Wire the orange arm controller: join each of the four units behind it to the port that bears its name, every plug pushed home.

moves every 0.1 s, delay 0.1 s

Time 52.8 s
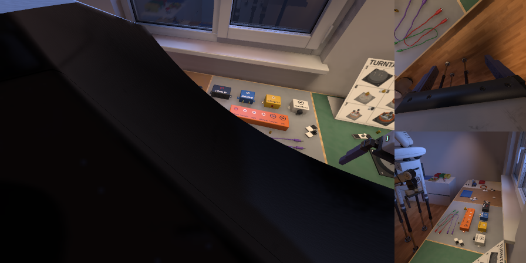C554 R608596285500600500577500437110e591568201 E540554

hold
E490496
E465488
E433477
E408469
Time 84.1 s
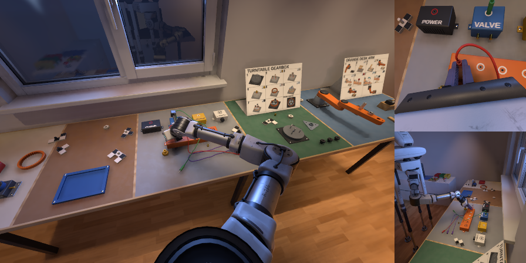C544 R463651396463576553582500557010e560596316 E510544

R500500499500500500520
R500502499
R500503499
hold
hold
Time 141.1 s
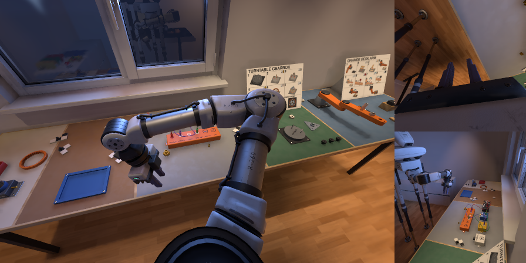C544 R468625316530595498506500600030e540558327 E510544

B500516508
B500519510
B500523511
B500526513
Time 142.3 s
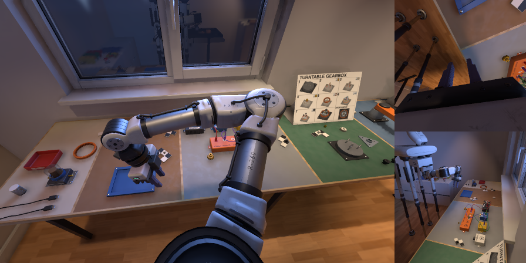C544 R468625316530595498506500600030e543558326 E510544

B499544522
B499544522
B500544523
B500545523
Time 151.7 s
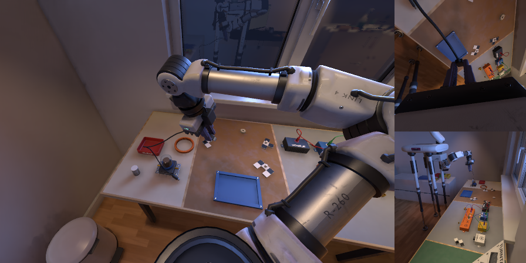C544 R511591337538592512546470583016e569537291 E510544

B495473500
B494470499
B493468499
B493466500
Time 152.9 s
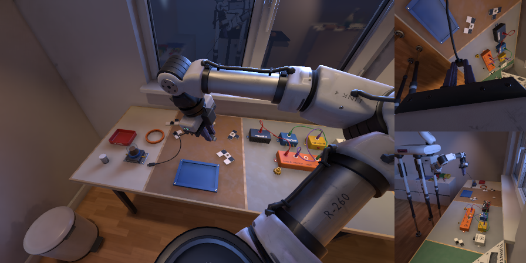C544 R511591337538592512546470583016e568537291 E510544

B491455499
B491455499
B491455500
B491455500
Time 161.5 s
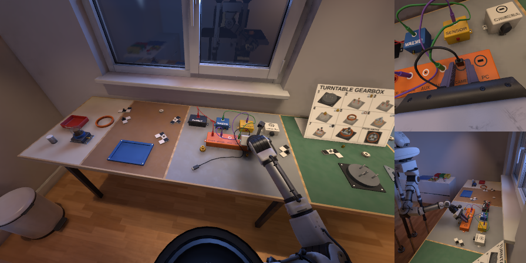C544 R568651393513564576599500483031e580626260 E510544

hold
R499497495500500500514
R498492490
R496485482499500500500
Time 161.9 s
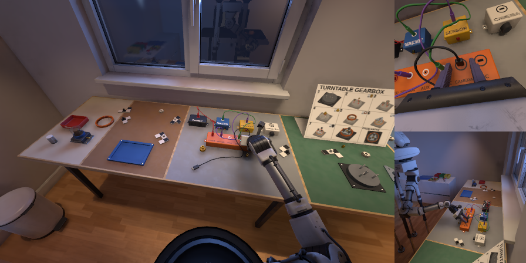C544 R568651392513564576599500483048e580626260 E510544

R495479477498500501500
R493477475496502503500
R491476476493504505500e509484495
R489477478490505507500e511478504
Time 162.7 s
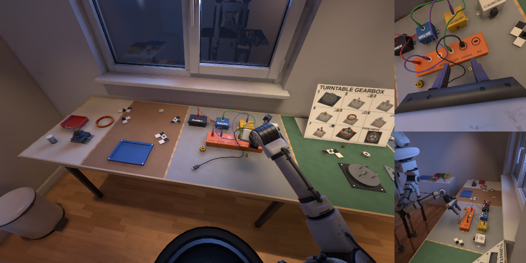C544 R561633374510579561596510472049e586615258 E510544

R480484484486508510500
R476490486486507510500
R472496488485507510500e498488525
R469500490485508510500e497491524
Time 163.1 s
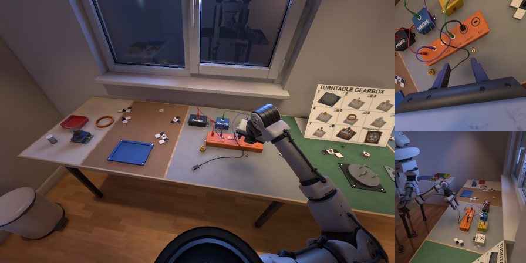C544 R552626367503591542590516459049e587608267 E510544

R468502490486508510500e497487522
R468502490486508510500e500478518
R467502490486507510500e502473515
R467501490486507511500e497483518
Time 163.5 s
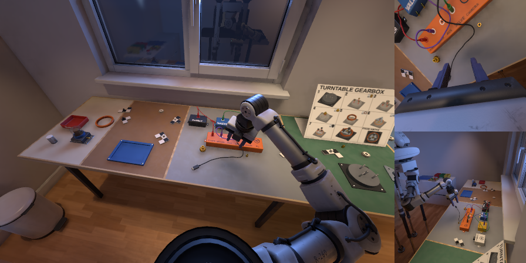C544 R538627362493597521581518445049e586602277 E510544

R467502490486507511500e496489516
R468504492486508510500e495490516
R469507493486508510500e493498516
R471512495486507510500e491510515
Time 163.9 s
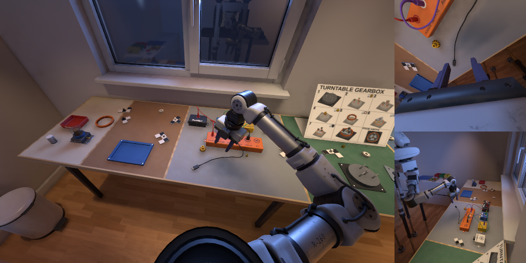C544 R524628358479598502572516432049e585595284 E510544

R472515496486507510500e490516514
R472517497486508510500e489518513
R472517497486508510500e489519511
R472517497487507510500e488520510
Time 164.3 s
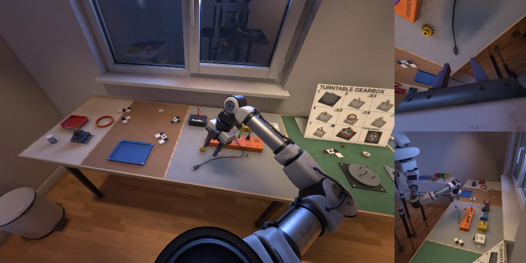C544 R511634356465592485561510421049e580600290 E510544

R473517498487507510500e488521508
R478518498489506509500
R483519499492505506500
R490518500495503504500
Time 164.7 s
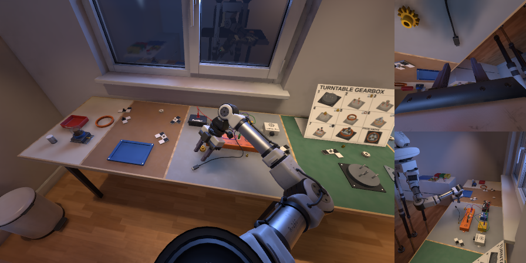C544 R500641354450582472552502414049e575609294 E510544

R495515500
R499510500
R500505500
R500502500
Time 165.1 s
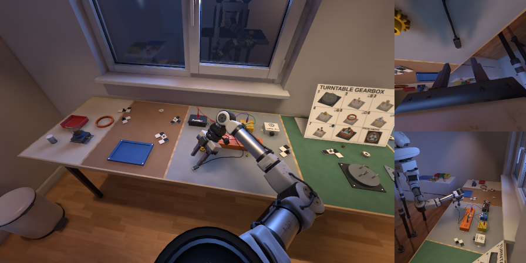C544 R497648354446579470549500413049e573614294 E510544

hold
hold
R501505499500500500481
R501511499
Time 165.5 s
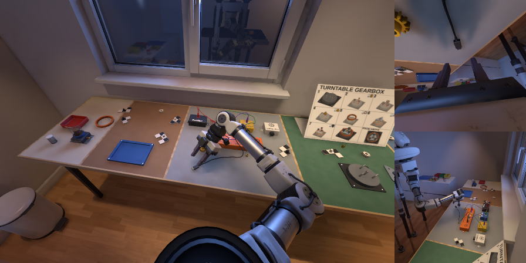C544 R497648354446579470549500413049e573614294 E510544

R501518500
R502522500
R502522499e499506496
R501519500
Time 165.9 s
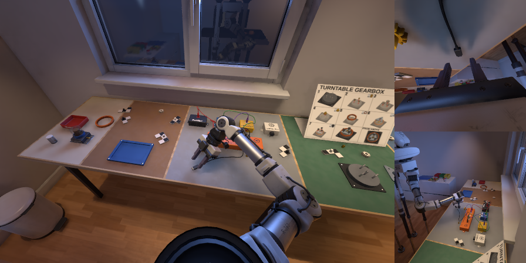C544 R498655354446579470549500413037e572618292 E510544

R500514500
R500510500
R500505500
R500503500
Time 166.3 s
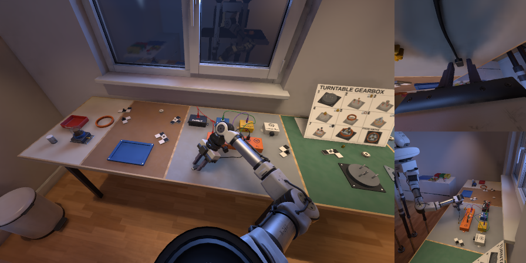C544 R498662354446579470549500413030e572620291 E510544

hold
hold
R500501500500500500470
R500500500
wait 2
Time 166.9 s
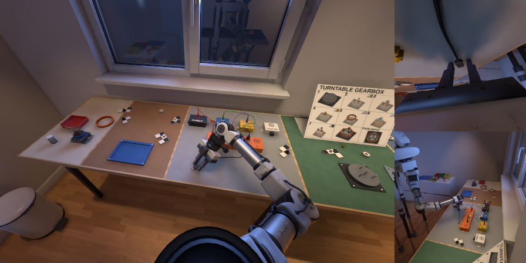C544 R498662354446578469549500413029e572620291 E510544

hold
hold
R500495500
R500489500
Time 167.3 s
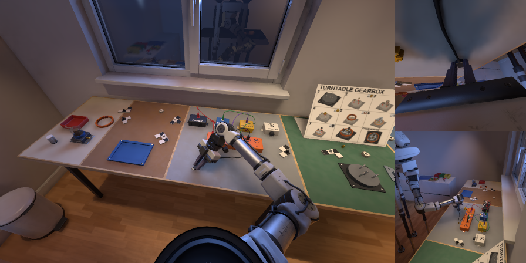C544 R498662354446579470549500413016e572620291 E510544

R498480502501500499500
R496472504502499498500
R493466508505497496500e502478514
R489461513507496495500e500471520
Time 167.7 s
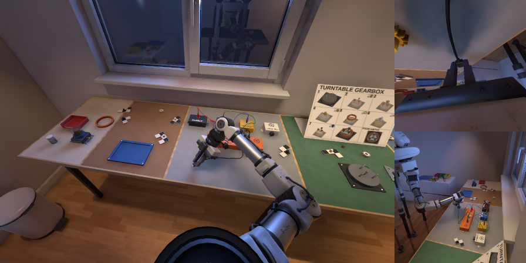C544 R497654355447580471550501413016e572616293 E510544

R486457517509495494500
R485456519510495493500
R486457520511495492500
R490459520511494492500
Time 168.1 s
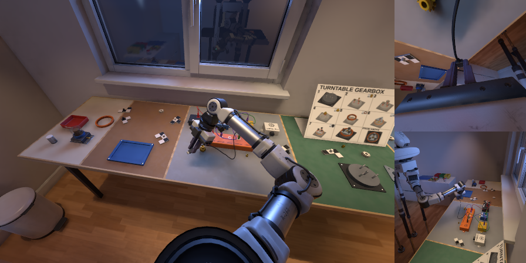C544 R492636362457588478556507418016e571603303 E510544

R503465520511494492500e495468513
R518471520511494493500e502469504
R533477520511494493500
R543481519511495492500
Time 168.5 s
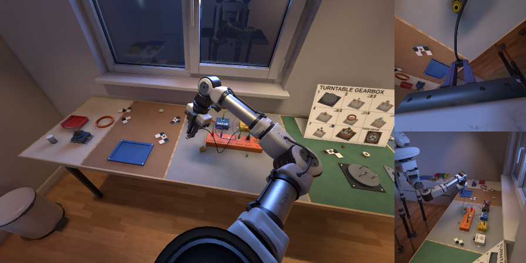C544 R493620370469595490564513425016e568589310 E510544

R548483520511495492500
R549484520511494492500
R549484520511494492500e511485487
R548484520511494492500e511483486
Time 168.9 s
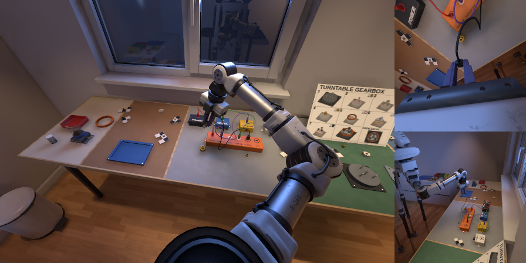C544 R513612379480598504572518433016e573582305 E510544

R548484520511495492500
R548486520511495492500
R549491521511494491500
R549496522511494491500e508496488
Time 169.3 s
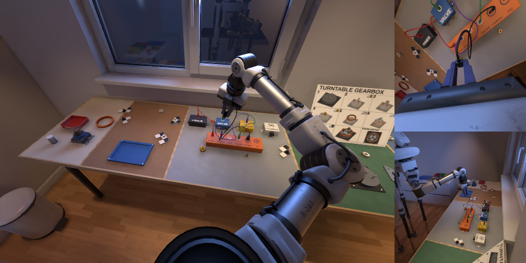C544 R534606388490598519580519443016e577577300 E510544

R548502522511495492500e508501488
R548507523512495492500e508507487
R548510523512494492500e507510489
R549509523511494492500e506510492
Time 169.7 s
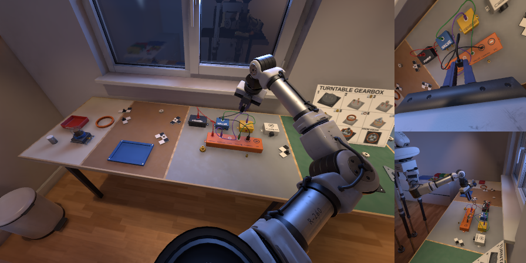C544 R555606398500594535586518453016e580577295 E510544

R548508523511495492500e504508493
R548510523512495492500
R547511523512494492500
R546512523511494492500
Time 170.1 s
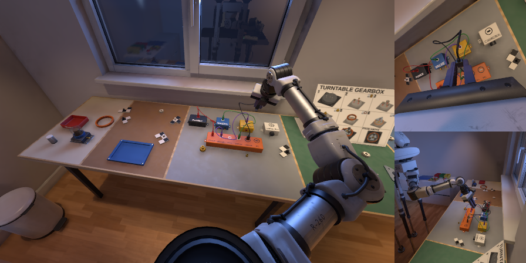C544 R576610408507586550592514463016e582581292 E510544

R544516521511495492500e500516497
R541522518512495492500e501519495
R537530514512494492500e501525493
R533535512511494493500e498530493
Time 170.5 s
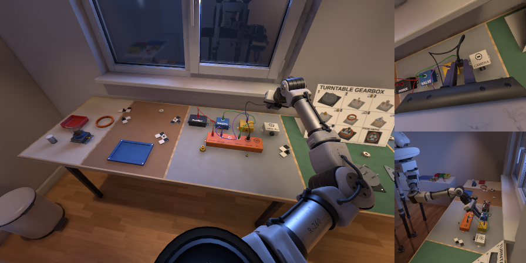C544 R595617417511576564596508473016e582589291 E510544

R528538510510495493500e497529495
R523538508509496494500e495528497
R515536505507497496500e495524499
R508533503e494518500
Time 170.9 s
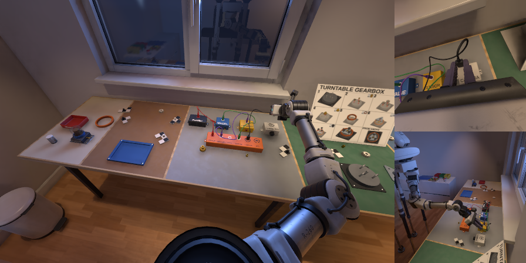C544 R608632422513565575598501482016e581600289 E510544

R503526502e495511501
R500518501501500500500
R499510500
hold
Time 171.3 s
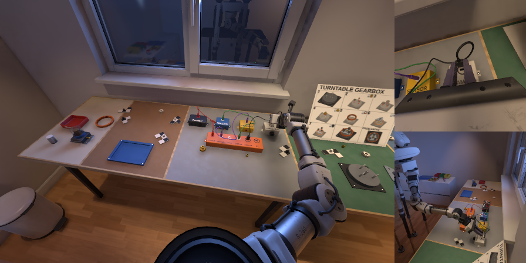C544 R610643423513562578599500483016e579606289 E510544

R500501500
hold
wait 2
R500502500
R499505500
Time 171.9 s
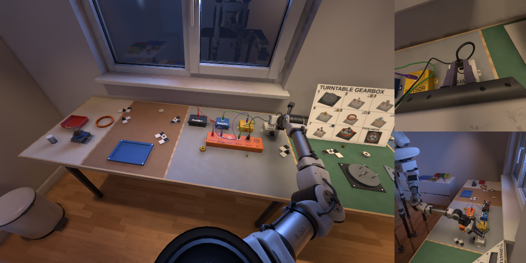C544 R610645423513561578599500483016e579607289 E510544

R499507500
R499508500
R500508500
R500507500
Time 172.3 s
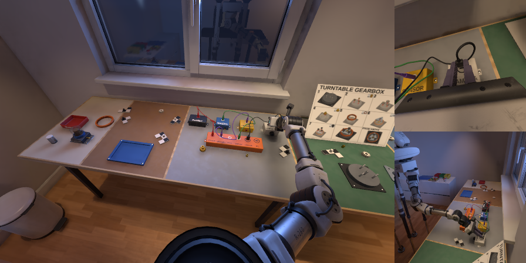C544 R610647422513561578599500483016e578608289 E510544

R500508500
R500510500
R500511500
R500512500
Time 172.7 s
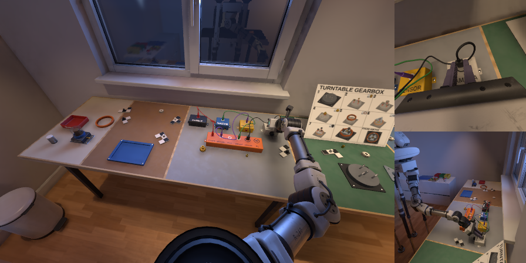C544 R610649423513561579599500483016e578610290 E510544

hold
hold
R500504500
R500501500
R500499500
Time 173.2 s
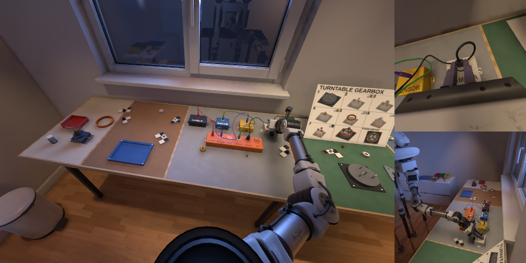C544 R610650423513560579599500483016e578610289 E510544

R500498500
hold
hold
R500500500500500500519
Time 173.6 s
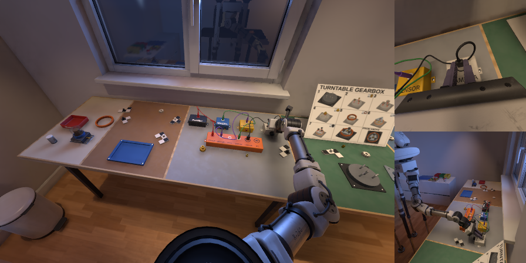C544 R610650422513562578599500483016e578610289 E510544

R500502500
hold
hold
hold
hold
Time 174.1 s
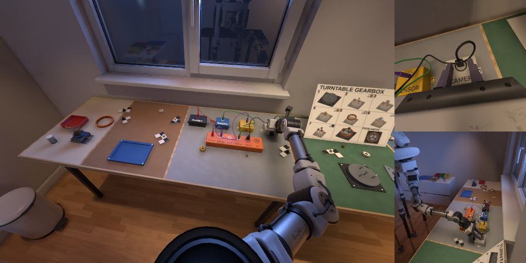C544 R610651422513562578599500483035e578610290 E510544

hold
hold
R499497495500500500525
R498493490
R497486482e512498478
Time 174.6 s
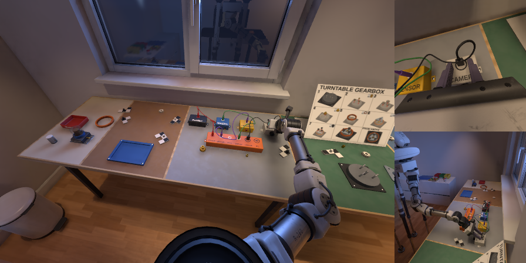C544 R610650421513562578599500483035e578610289 E510544

R496480476e515496471
R496473473e515494469
R495467473
R495461475
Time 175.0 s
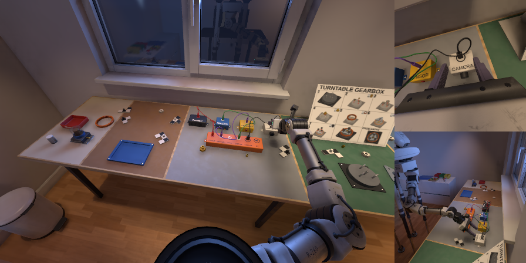C544 R608640411513561578599500483060e584609277 E510544

R496457478
R496457480e510481482
R496460482e509480485
R498469487
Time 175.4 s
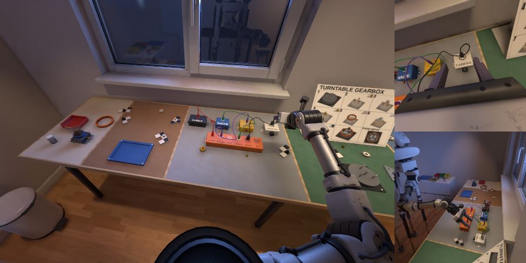C544 R606622401513561578599500483060e589603268 E510544

R499481492
R499491497
hold
hold
